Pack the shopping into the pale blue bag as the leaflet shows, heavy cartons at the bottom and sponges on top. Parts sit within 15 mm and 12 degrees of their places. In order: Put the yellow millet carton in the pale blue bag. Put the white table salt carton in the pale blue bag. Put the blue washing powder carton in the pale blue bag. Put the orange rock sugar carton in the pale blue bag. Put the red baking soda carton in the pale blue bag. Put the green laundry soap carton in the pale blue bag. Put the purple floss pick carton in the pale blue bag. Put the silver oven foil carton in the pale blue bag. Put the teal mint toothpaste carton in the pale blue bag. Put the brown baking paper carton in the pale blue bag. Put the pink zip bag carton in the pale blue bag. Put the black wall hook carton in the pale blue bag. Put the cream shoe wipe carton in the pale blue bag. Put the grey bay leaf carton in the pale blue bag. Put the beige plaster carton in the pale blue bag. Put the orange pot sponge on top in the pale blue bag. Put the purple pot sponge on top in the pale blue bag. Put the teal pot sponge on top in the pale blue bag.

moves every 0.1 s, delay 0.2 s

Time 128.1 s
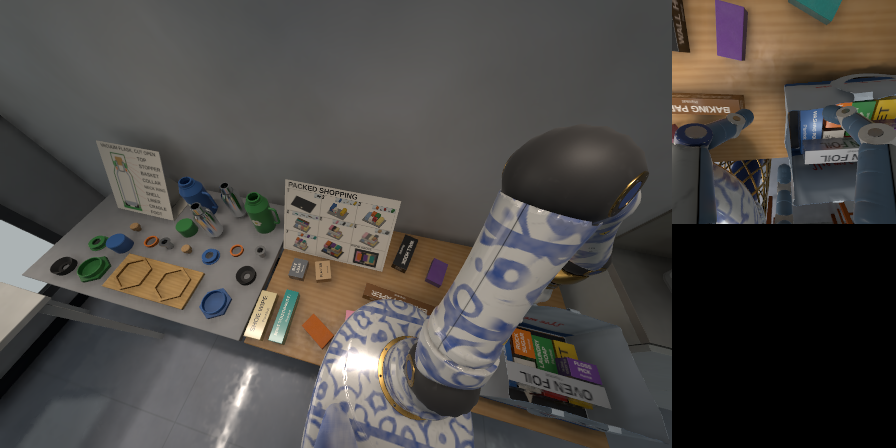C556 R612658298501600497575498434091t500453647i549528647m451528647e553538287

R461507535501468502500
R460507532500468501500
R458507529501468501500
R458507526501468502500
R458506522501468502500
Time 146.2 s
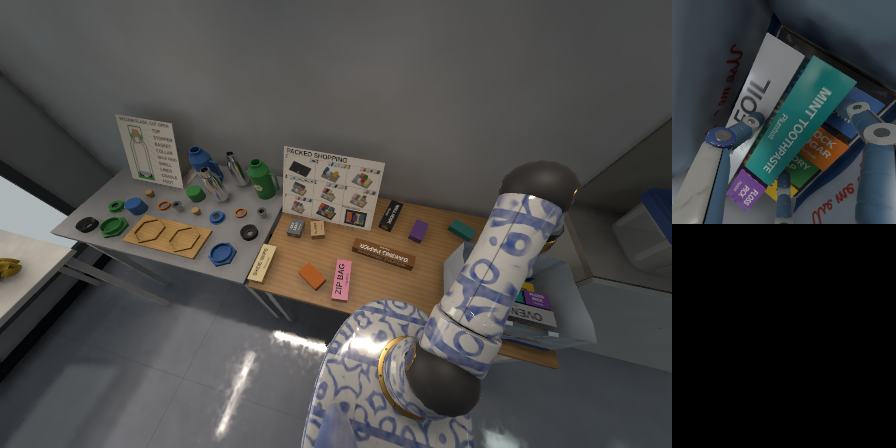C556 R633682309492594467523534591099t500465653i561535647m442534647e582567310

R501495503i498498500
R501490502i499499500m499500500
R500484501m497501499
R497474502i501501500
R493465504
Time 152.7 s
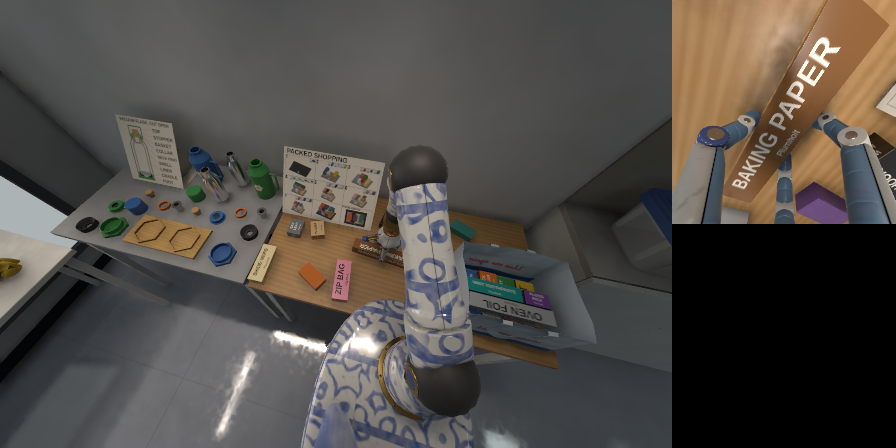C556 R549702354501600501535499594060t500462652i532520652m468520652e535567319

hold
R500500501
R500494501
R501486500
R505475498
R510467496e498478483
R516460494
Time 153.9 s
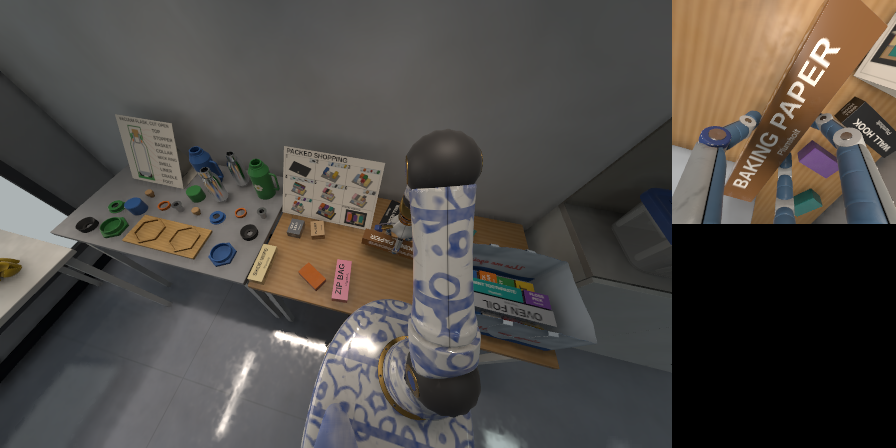C556 R560673350500600502534498594059t500462652i532520653m468520653e539548302

R527455491
R529460491
R534469490499499500500
R539481488
R545491486499499500500
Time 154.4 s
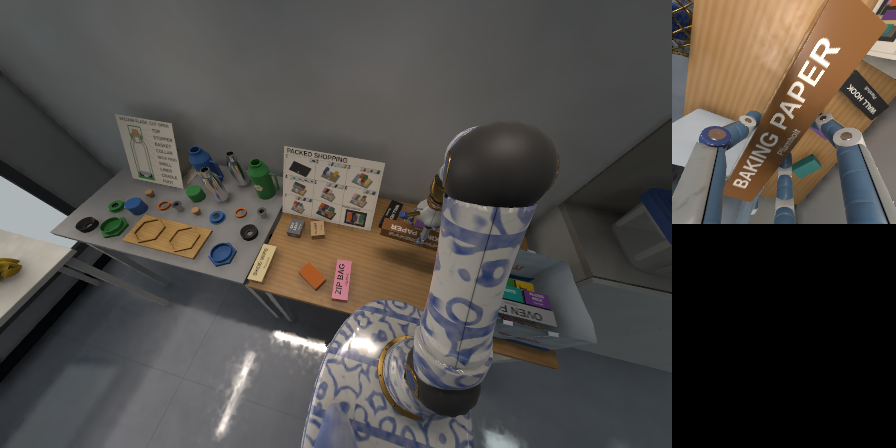C556 R574653346501600502533498594059t500462652i532520653m468520653e544539289

R550496484499498499500
R551499483499498499500
R550500483e518506507
R550500484500498500500e519508508
R550500484e522508507
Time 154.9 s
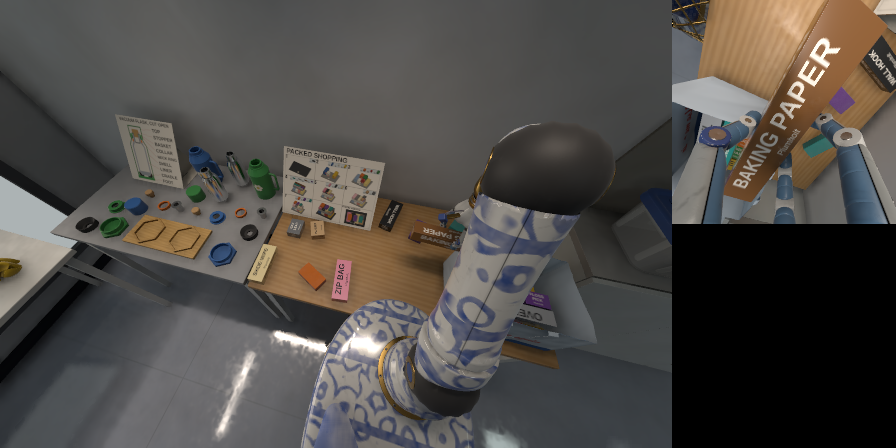C556 R599649339501600500530499595059t500462652i532520653m468520653e555540290

R551499483500499499500
R550499483499498499500
R550501483
R549503484500499499500
R543508486500499499500
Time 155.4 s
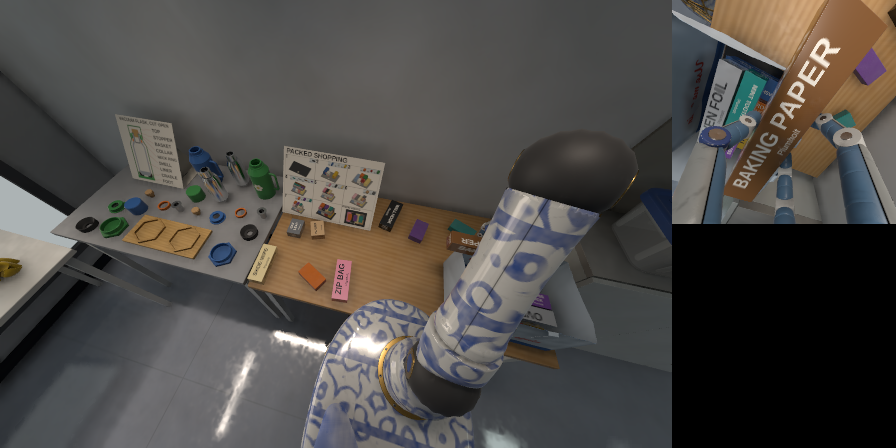C556 R626649330501600500527500596059t500462652i532520653m468520653e568545294

R534515489
R524527493500499499500
R516535495
R508532497
R502525498
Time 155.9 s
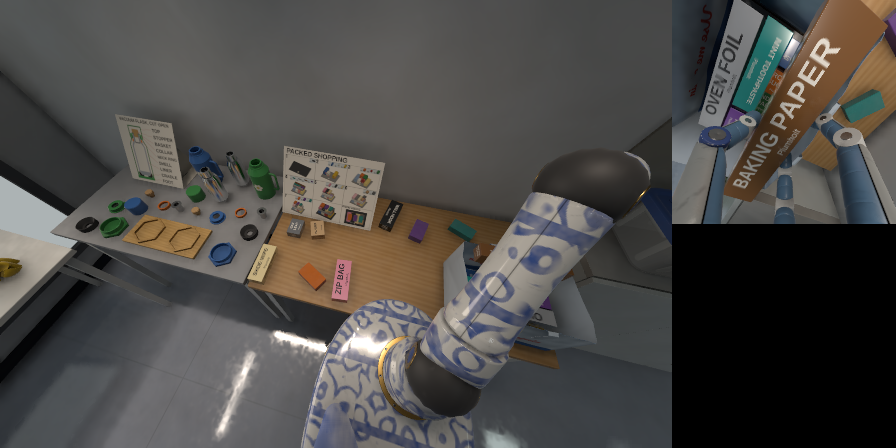C556 R645659324501600499525500597059t500462652i532520653m468520653e582554298

R499516500
R499510500
R500505500
R500503500
hold
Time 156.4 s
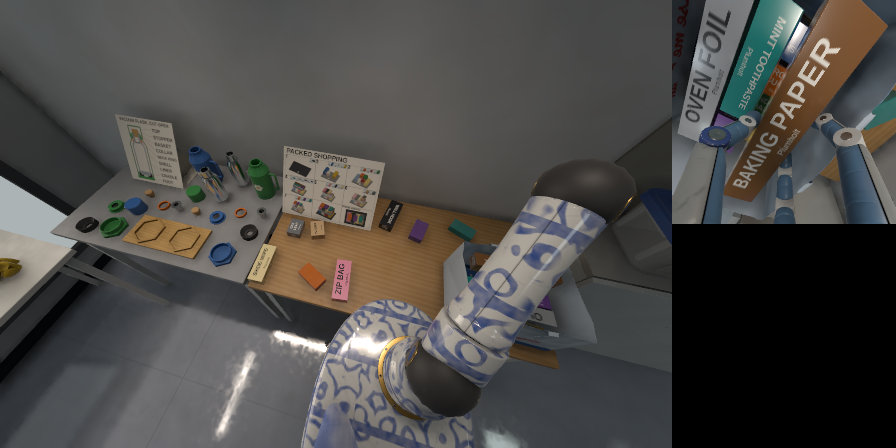C556 R646669324502600500525500597059t500462652i532520653m468520653e585558300

hold
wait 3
R500499499
hold
hold
hold
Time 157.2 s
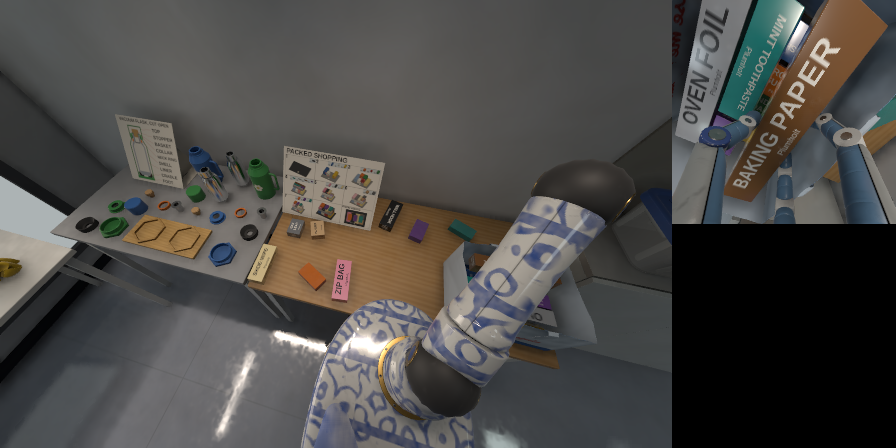C556 R646670324502600500525500597059t500462652i532520653m468520653e585558300

R500505501501499500500
R499512503502499500500
R500523506502499499500e506512508
R501529507
R501526505
R501518502500500500500
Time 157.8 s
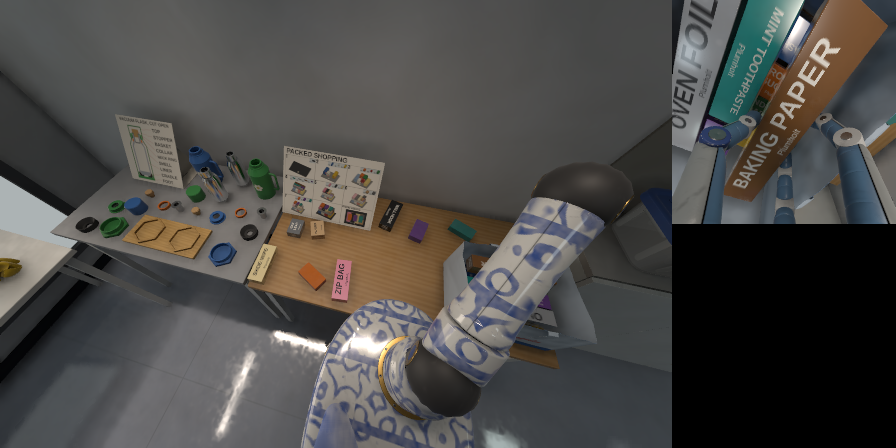C556 R647679326502600502524498597059t500462652i532520653m468520653e588563302

R500510500
R500506500
R500503499
hold
hold
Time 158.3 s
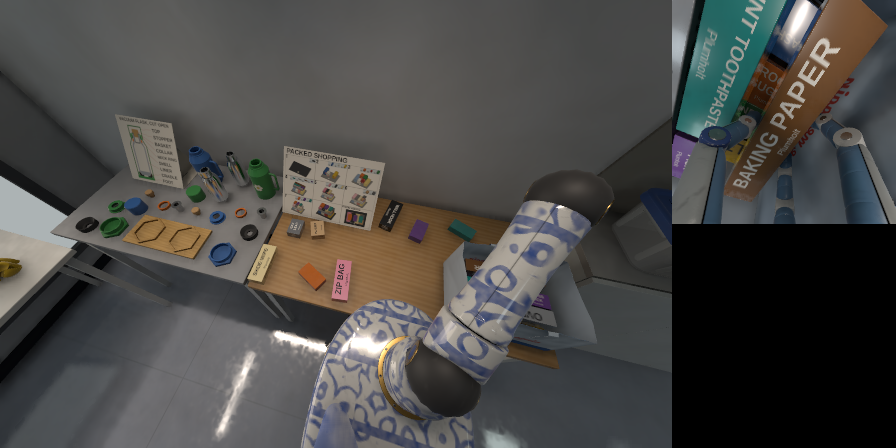C556 R647685326502600502524498597059t500462652i532520653m468520653e590567304

hold
Rt500501500i511506500m489506500
Rt500501500i511505500m491504500
Rt500501500i512505500
Ri510505499m492502499
Rt500499500i508505499m493503499
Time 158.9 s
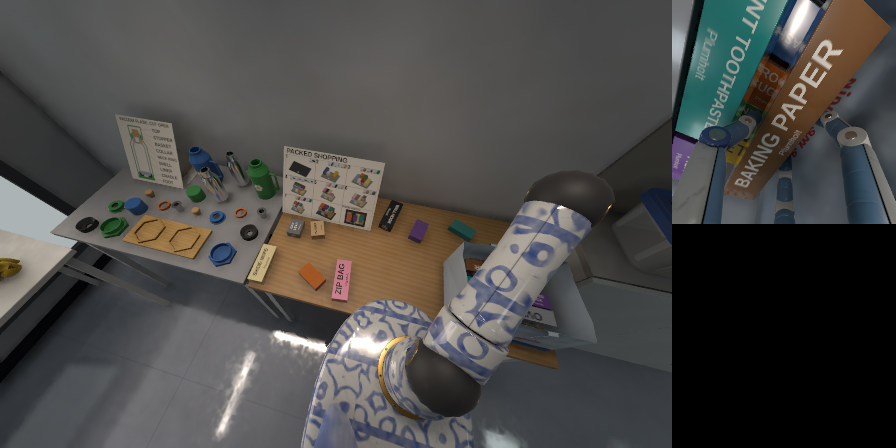C556 R647685326502600502524498597072t500462652i541524653m461524654e590567304

Rt500500499i507504499m494504499
Rt500500499i504503499m495504499
Rt500501500
hold
Rt500500501
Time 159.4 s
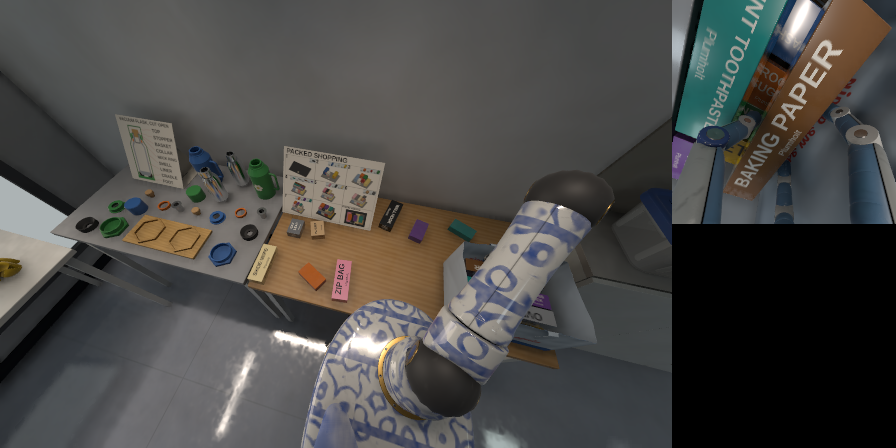C556 R647685326502600502524498597086t500461652i550530652m452529652e590567304

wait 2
R500499502494500502500
R501497503487500504500
R502496504483500505500i502501498m498501498
R502496503483501505500
R502496503484501504500i501500499m499501499
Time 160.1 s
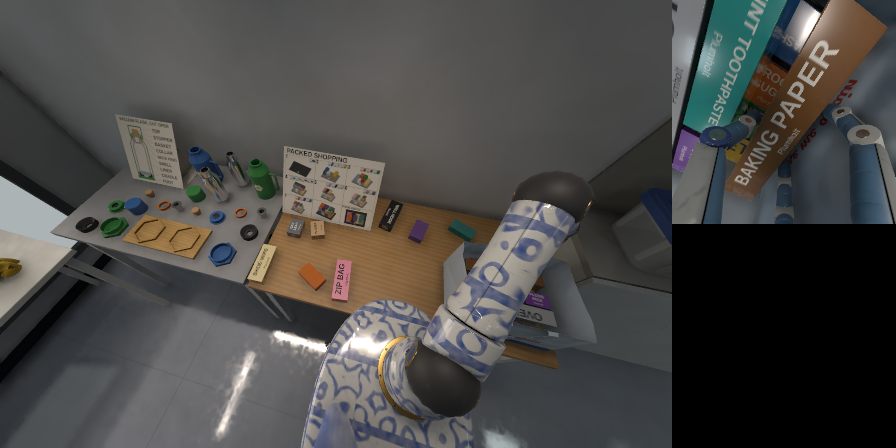C556 R647684327496599484524517596086t500461653i550530651m452529651e589573310

R501497502485500504500m500500499
R500498498490500503500
R498500492i500500499
R496500487i502501498m499500498
R496500487i503501498m496501498
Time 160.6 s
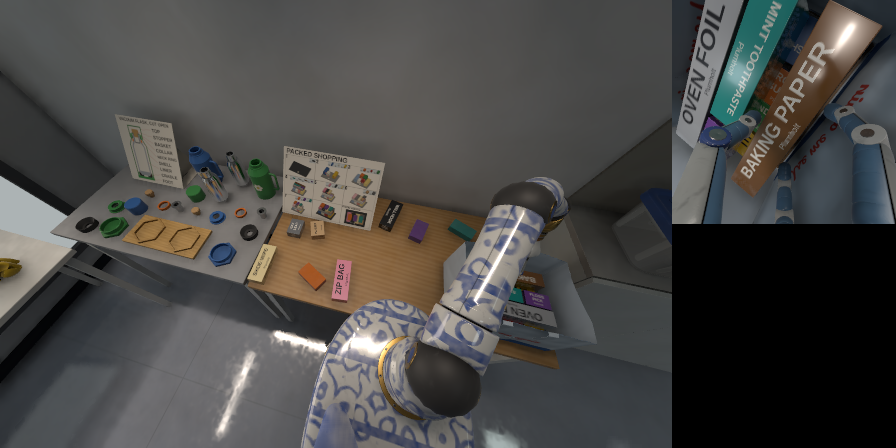C556 R647682325492594467523535591087t500461653i551530650m451529650e589583315

R497500490i503501498m495501498
R498499493i501499499m497500498
Ri500499499m498499498
Ri498498499m502498499
Rm502499501
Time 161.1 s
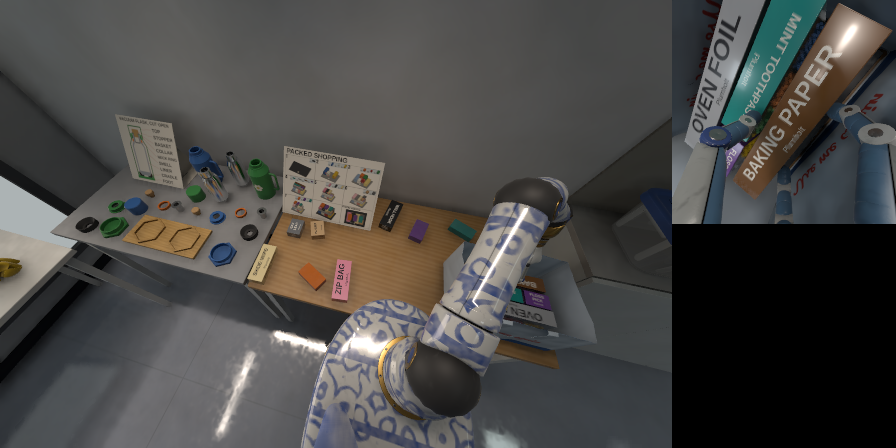C556 R646682321492594467523534591091t500461653i553531648m448530647e588580314

Ri499499500
Rm503499501
Rt500500498i487492500m515491499
R500499500t500493494i486492499m515491498
R501497502t500487494i494496499m509494498
R501491502t500483496i505503499m495502499
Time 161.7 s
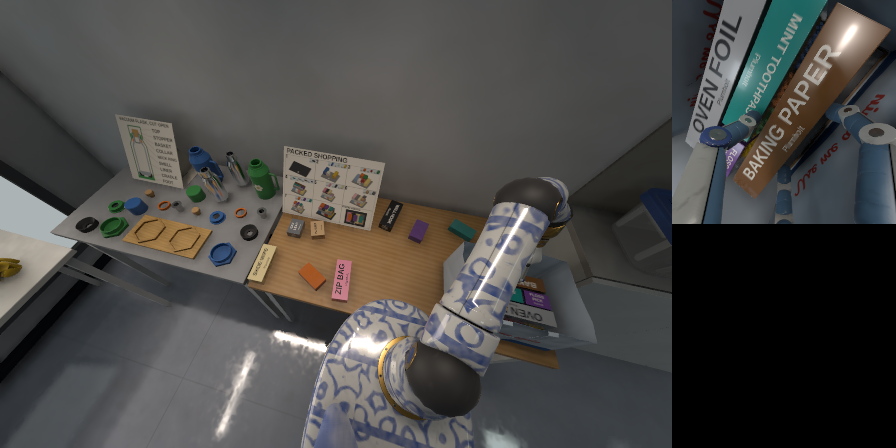C556 R646682321492594467523534591080t500461652i547527648m455526648e588580314

R500486501t500484499i512506500m487507501
R500476500m487508501
R500465500m492505500e491483496
R498459501
R494457502500499500500
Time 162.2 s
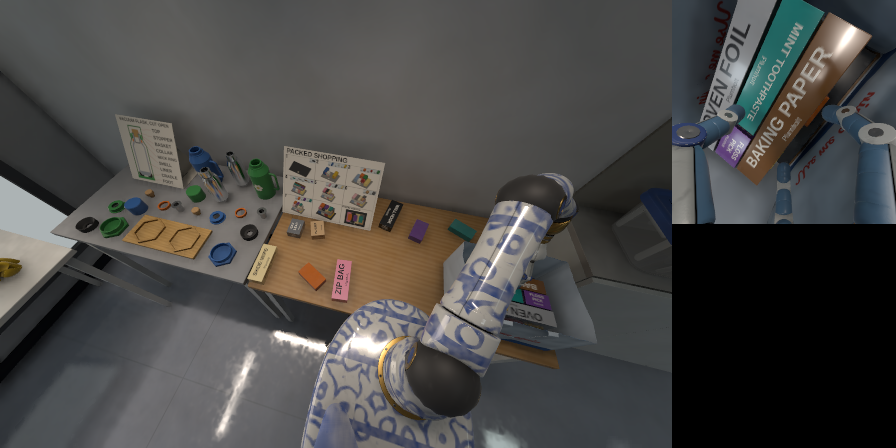C556 R646674322492594467523534591101t500441647i551529647m450529647e586575312

R486465503501496501500
R476476505502492503500
R464486507503489504500
R454492509504486504500
R449495509504484505500
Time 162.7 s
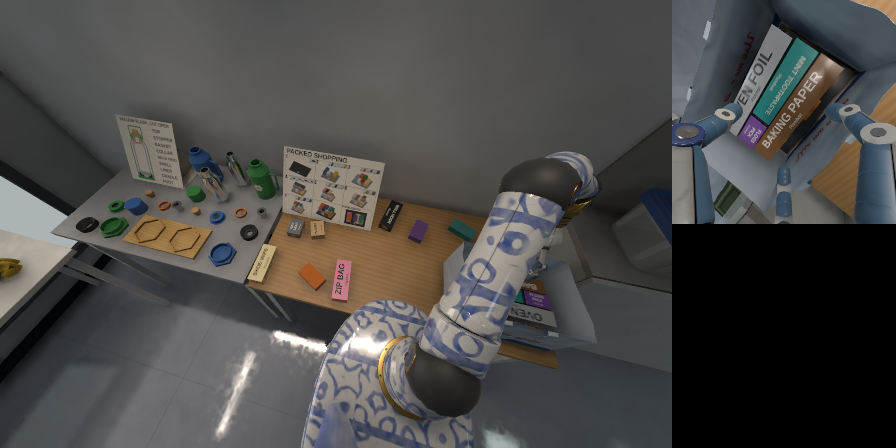C556 R638656323493595469515532594104t500440647i552530647m448530647e576561308

R448496509504483505500
R448497508505483505500
R447497508505483504500e472479484
R447499506504483504500
R448504506504483504500
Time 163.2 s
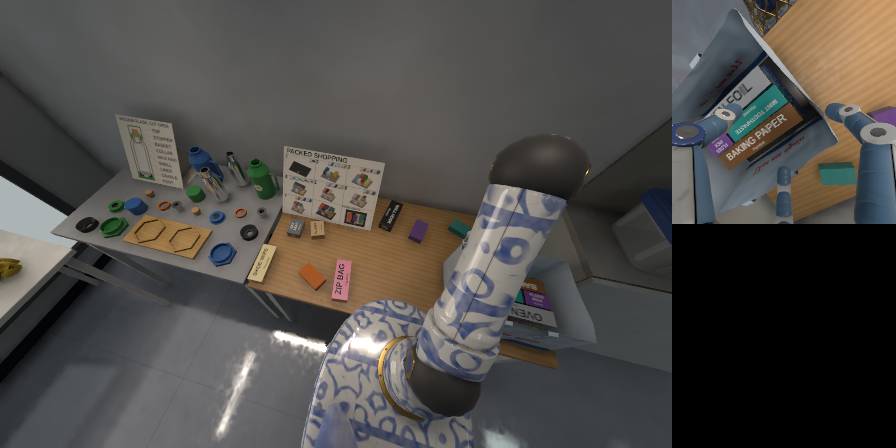C556 R611654328494597475483523596104t500440647i552530647m448530647e561547299

R449510505504484504500
R450515504504484504500
R450518503504484503500
R450520502504484503500
R450520501504484503500
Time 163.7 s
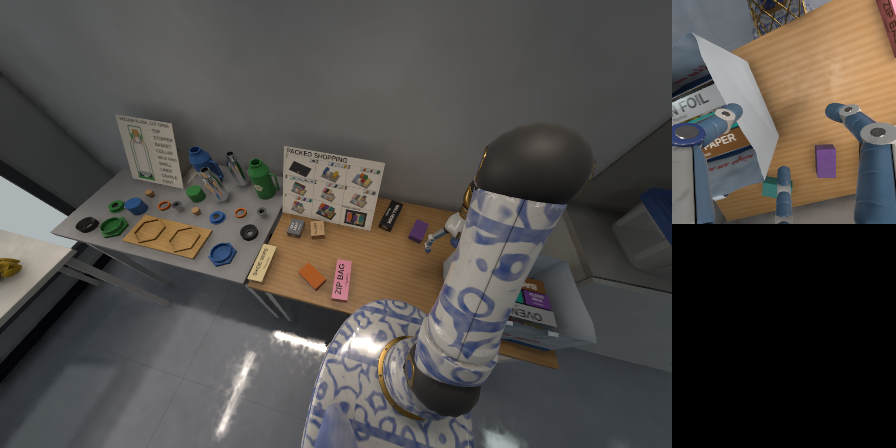C556 R583659330496598481453515587104t500440647i552530647m448530647e551541293

R451519500504484502500
R451519499505483502500
R450519499505483502500
R450519499504484502500e481504505
R450519498504484502500e479506506
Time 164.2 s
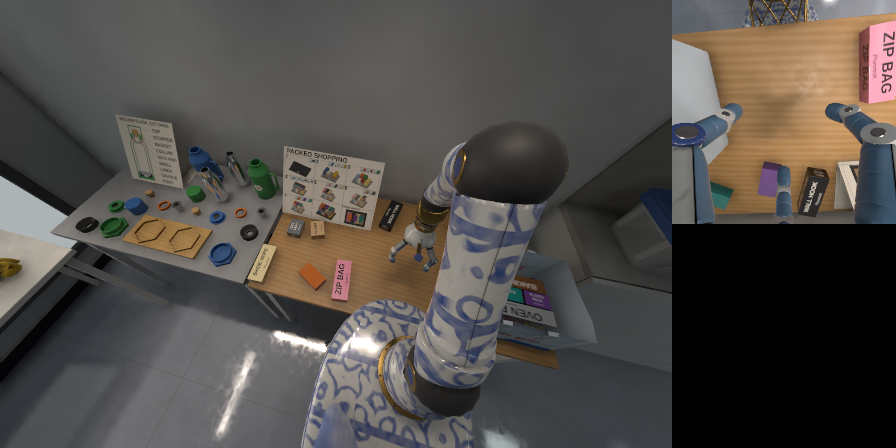C556 R556670330497599488428507569104t500440647i552530647m448530647e544541293

R451520496504484502500
R451519495504484501500
R450519495504484501500
R450519495504484501500
R452519494504484501500
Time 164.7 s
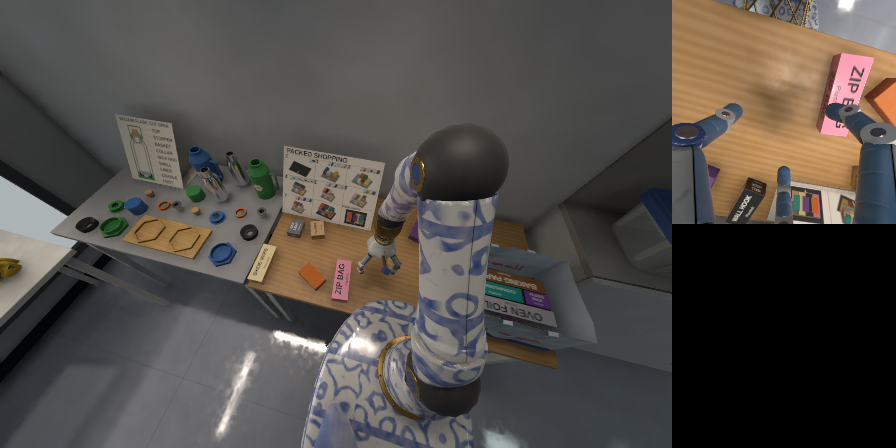C556 R530680328499600494411502545104t500440647i552530647m448530647e531545297

R453519493504484500500
R460515494503486500500
R471511495502490500500
R482507497502494501500
R489504498501497501500
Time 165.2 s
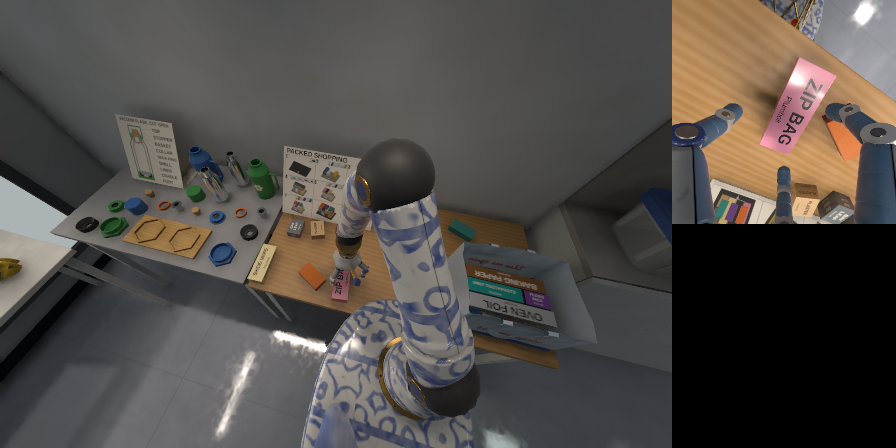C556 R506690325500600499402500519104t500440647i552530647m448530647e516552299

R494502499500498500500
R496501499
hold
R500500500
hold
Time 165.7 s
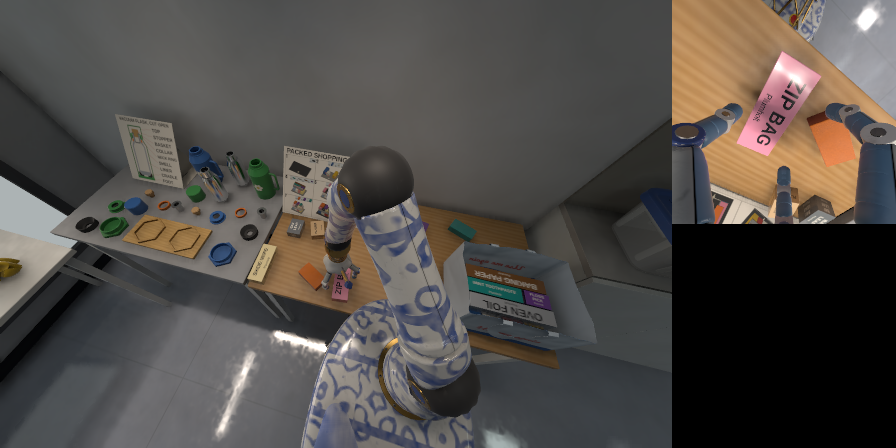C556 R501692324500600500401500514104t500440647i552530647m448530647e513553298

hold
R503503500501499501500
R505506500
R505511501
R503515501
R502522500
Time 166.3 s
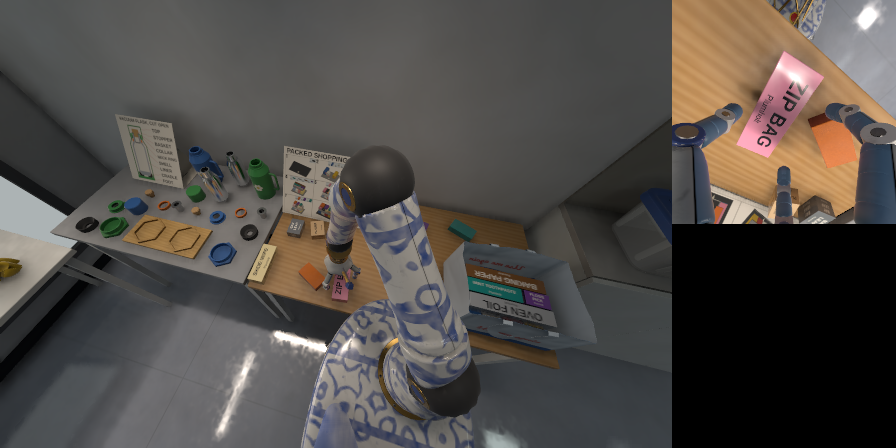C556 R503695324499600501401499514104t500440647i552530647m448530647e514555301

R501526500500500501500
R502520500
R503509499
R503502499
hold
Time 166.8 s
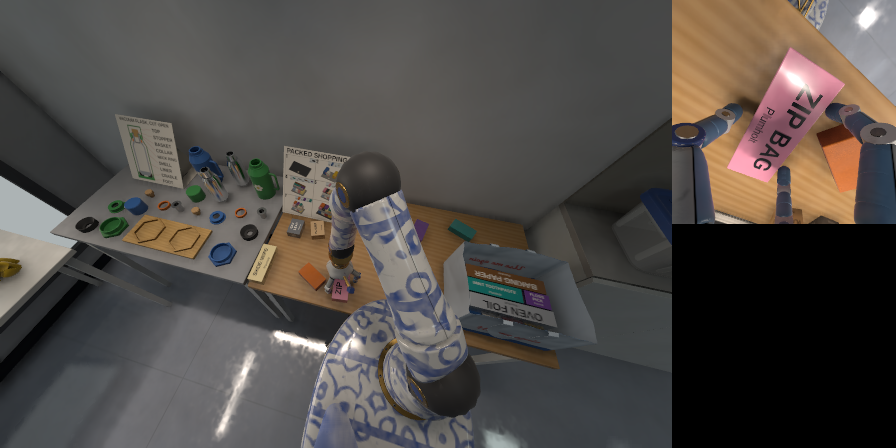C556 R504704324498600501401498514104t500440647i552530647m448530647e513562308

hold
hold
Rt500517500i489494500m510494500
Rt500511502i492496501m508496501
Rt500509502i496498502m504498502
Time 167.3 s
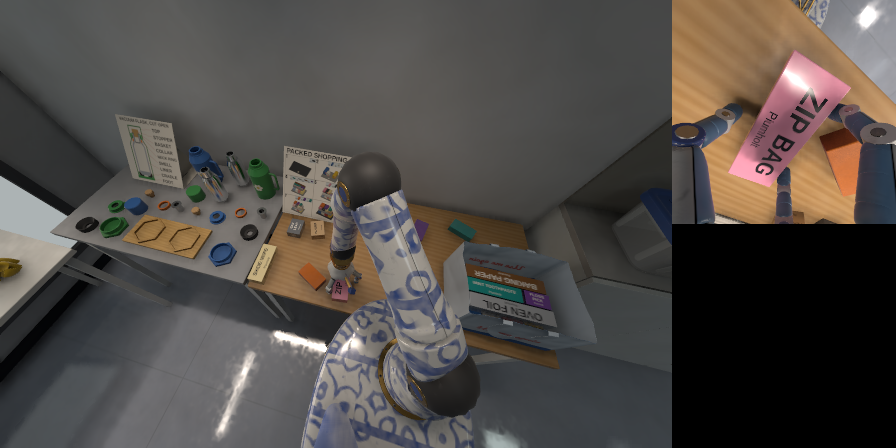C556 R504705324498600501401498514100t500442647i551529647m449529647e514562308

Rt500507502i496498502m504498502
Rt500509501i496498502m504498502
Rt500510501i496498502m504498502
Rt500510501i496497502m504497502
Rm503496502
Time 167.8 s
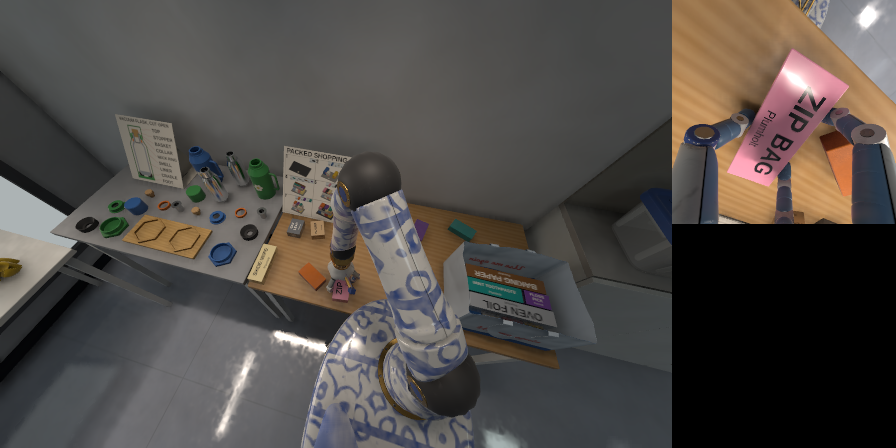C556 R504704324498600501401498514081t500456651i544527650m456527650e514562308

Ri497495502m502494502
Ri497494502m502493502
Rt500508499i497493501m503491501
hold
R500500500
R500494500
R501487500
R506481502
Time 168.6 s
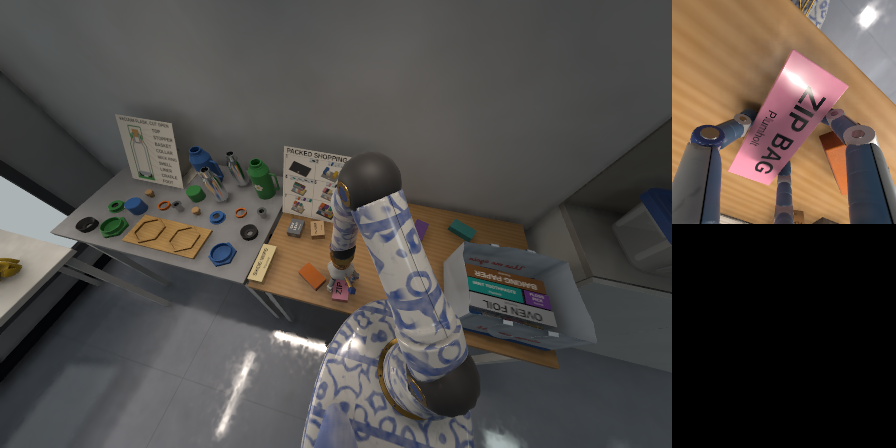C556 R504703324498600501401498514080t500456651i543525652m457525652e514561307

R515478504
R529478507499501500500
R540478510
R546477511500501500500
R547476509500502499500
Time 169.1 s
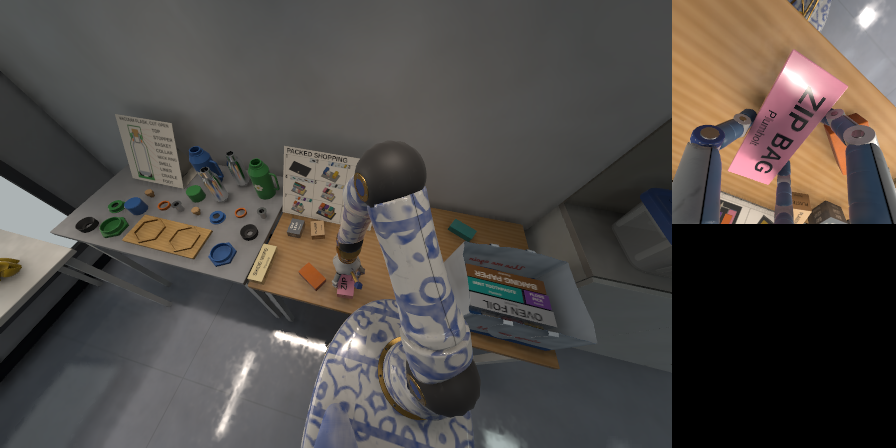C556 R513693327498600501401498514080t500456651i543525652m457525652e526552304

R547476507e530483486
R547476506500501500500e529484484
R547475504500501500500
R547475502500502499500
R547475500
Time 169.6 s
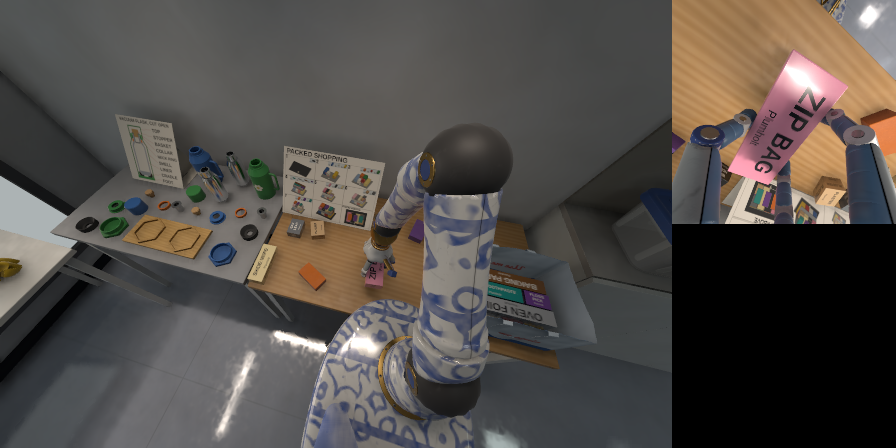C556 R538681331498600501401498516080t500456651i543525652m457525652e544543296

R547476498499502499500
R547476496
R547475495500501500500
R547475493500501500500
R546476491499502499500
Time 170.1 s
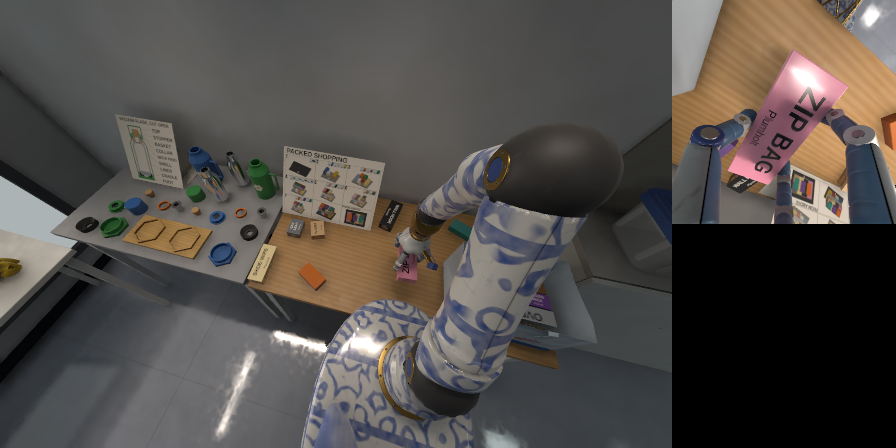C556 R563667331498600501402498519080t500456651i543525652m457525652e555537284

R545476490499502499500
R545476488
R546480485500501499500
R547486483500502499500
R548493480
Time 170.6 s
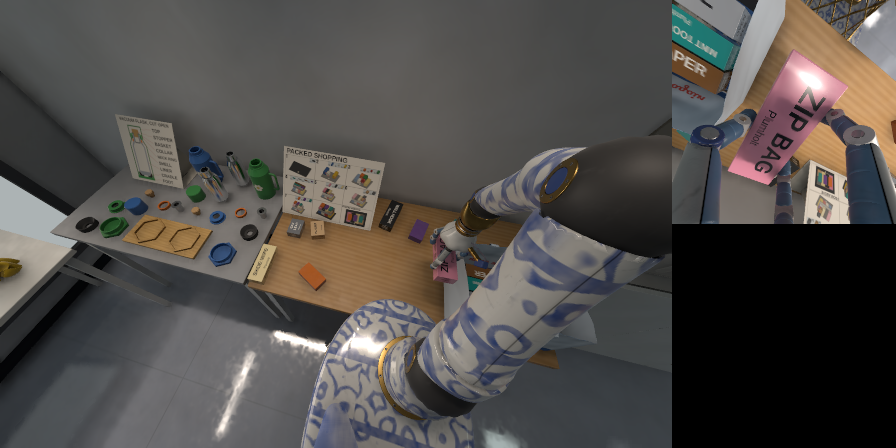C556 R588654326498600501402498521080t500456651i543525652m457525652e560534275

R547500479499502500500
R540509481
R531516484500501499500
R520519489
R512520493
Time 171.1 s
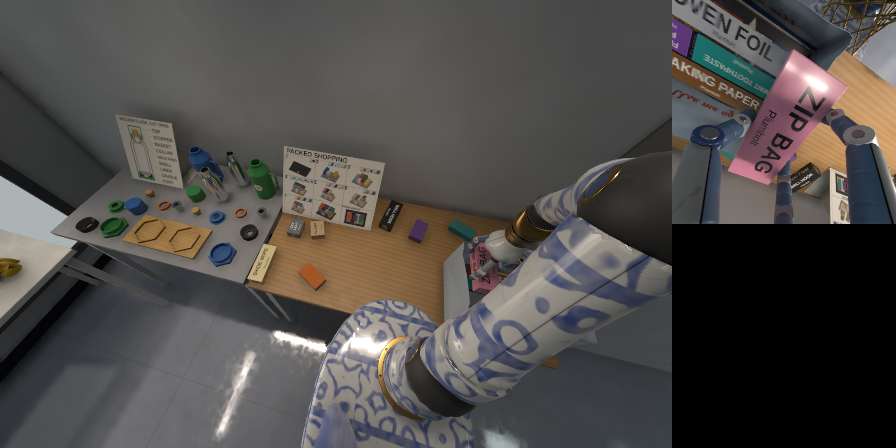C556 R612654316498600501403498524080t500456651i543525652m457525652e570537276

R506515497
R503510499
R501505499
R500503499
hold
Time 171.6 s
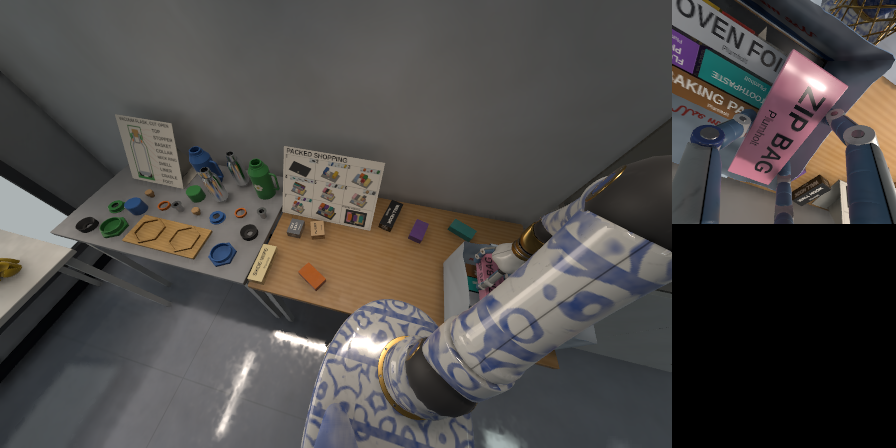C556 R617663313499600501403499524080t500456651i543525652m457525652e575540279

hold
hold
R498505500500499501500
R496512500501499501500
R497518500501499501500e508507509
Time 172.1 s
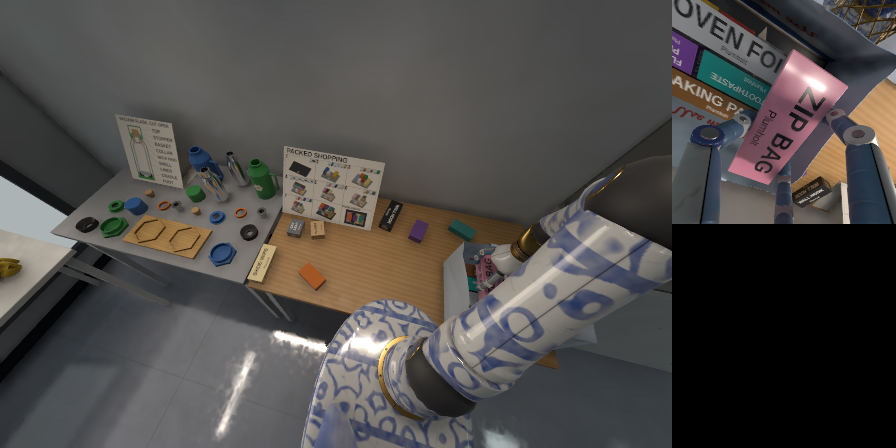C556 R616665313498600501403498524080t500456651i543525652m457525652e576540279

R499521499e509510511
R500520500
R500516500
R500511500
R500507500
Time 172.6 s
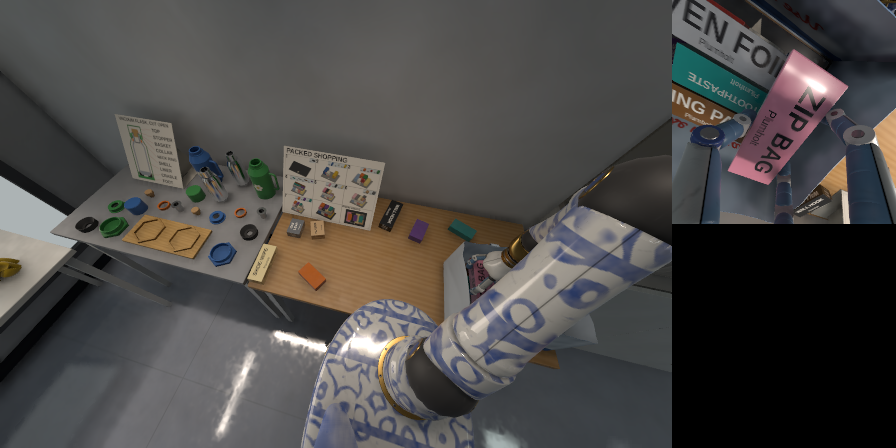C556 R616674313498600502403497523080t500456651i543525652m457525652e580544284

hold
hold
hold
Rt500485499i511506499m490506499
Rt500483499m489506499
Rt500482499
